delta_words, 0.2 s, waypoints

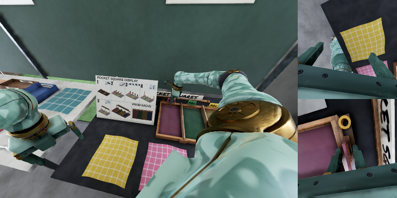R 177 543 587, -16 99 3, 18 0 98, 26. L -306 365 148, 0 100 0, 71 0 71, 110. Base. Head -45 42. Camera 1397, 0 67 74, 100 0 0

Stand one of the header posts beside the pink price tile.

R up 49 L right 0 B499500500 E503501
